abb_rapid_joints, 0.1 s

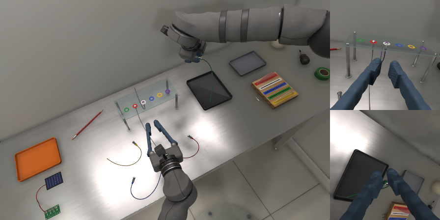R joints 99 -1 -111 55 -131 102 -17, 712 -61 186, 33 -37 -87, 58 -64 50, 8. L joints -3 30 -31 124 -23 -55 -105, 550 191 99, 99 -3 -17, -3 -100 0, 14. Camera 201 249 783, 49 -16 -86, -39 -92 -6
T_ROB_R: MoveAbsJ [98.9,-0.6,-111.5,55.1,-131.1,101.7,-17.3], vmax, fine, tool0;
T_ROB_R: g_MoveTo 8.1;
T_ROB_L: MoveAbsJ [-2.6,30.0,-31.4,124.2,-22.9,-54.6,-105.1], vmax, fine, tool0;
T_ROB_L: g_MoveTo 14.0;

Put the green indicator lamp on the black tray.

T_ROB_R: MoveAbsJ [93.8,2.2,-112.5,57.8,-133.6,96.8,-12.1], vmax, fine, tool0;
T_ROB_R: g_MoveTo 0.2;
